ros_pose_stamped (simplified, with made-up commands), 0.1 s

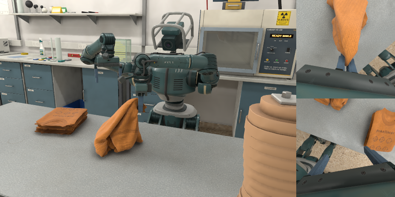R 343 -264 1045, 0 0 -100, 59 -81 0, 110. L 506 -17 972, 0 -1 -100, -91 -42 0, 7. Base. Camera 1359 322 1302, -90 -32 -29, -34 94 2
right_pose: {position: {x: 0.3433, y: -0.2635, z: 1.0447}, orientation: {x: -0.951, y: -0.308, z: -0.001, w: 0.001}}
right_gripper: {position: 0.1100}
left_pose: {position: {x: 0.5056, y: -0.0172, z: 0.9723}, orientation: {x: 0.843, y: -0.538, z: 0.003, w: 0.004}}
left_gripper: {position: 0.0066}
base: {forward: 0.0000, left: 0.0000, turn_left: 0.000}

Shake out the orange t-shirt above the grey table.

right_pose: {position: {x: 0.3433, y: -0.2635, z: 1.0446}, orientation: {x: -0.951, y: -0.308, z: -0.001, w: 0.000}}
left_pose: {position: {x: 0.5045, y: -0.0151, z: 1.0101}, orientation: {x: 0.843, y: -0.538, z: 0.005, w: 0.003}}
left_gripper: {position: 0.0075}
base: {forward: -0.0001, left: -0.0001, turn_left: 0.000}
